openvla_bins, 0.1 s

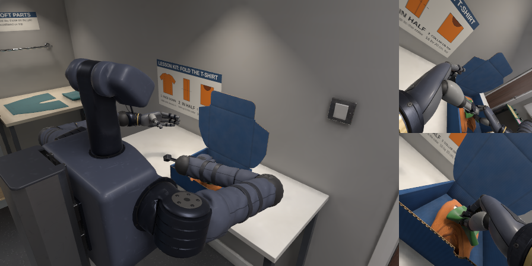R 23 170 1158, 20 67 71, 48 -70 53, 0, tips 15 41 125, 22 52 126, 3 49 125, -13 47 122, -27 49 109. L -139 -49 1230, 81 35 -47, -58 36 -73, 96, tips 15 13 123, 21 -106 124, 4 -107 125, -13 -107 122, -27 -101 104. Base. Camera 1549, 1 -90 -44

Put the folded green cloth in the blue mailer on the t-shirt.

129 128 128 127 122 125 0 128 128 128 128 128 128 128 128 128 128 128 128 128 128 128 128 128 128 128 128 128 255 128 128 128 128 128 128 128 128 128 128 128 128 128 128 128 128 128 128
